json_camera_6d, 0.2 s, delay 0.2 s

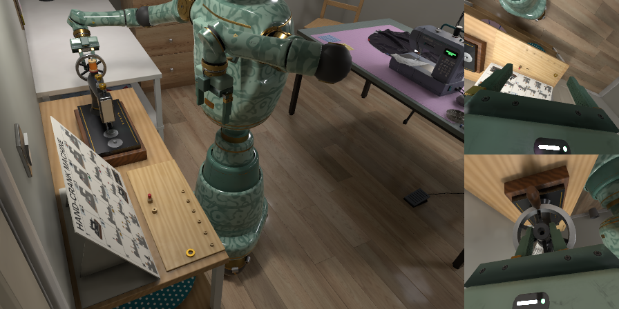R -609 -380 1546, 26 96 -2, 89 -23 39, 32. L -56 -128 1033, -7 77 63, 64 52 -57, 110. Base. Camera 940, 7 -77 -63
{"right": {"position": [-0.609, -0.380, 1.546], "rotation": [-0.375, 0.124, 0.919, 0.889, -0.233, 0.394], "gripper": 0.032}, "left": {"position": [-0.056, -0.128, 1.033], "rotation": [0.767, -0.360, 0.531, 0.637, 0.522, -0.567], "gripper": 0.110}, "base": [0.000, 0.000, 0.000]}

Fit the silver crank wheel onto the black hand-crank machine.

{"right": {"position": [-0.607, -0.373, 1.541], "rotation": [-0.366, 0.133, 0.921, 0.890, -0.241, 0.388], "gripper": 0.022}, "left": {"position": [-0.056, -0.128, 1.033], "rotation": [0.767, -0.360, 0.531, 0.637, 0.523, -0.567], "gripper": 0.110}, "base": [0.000, 0.000, 0.001]}
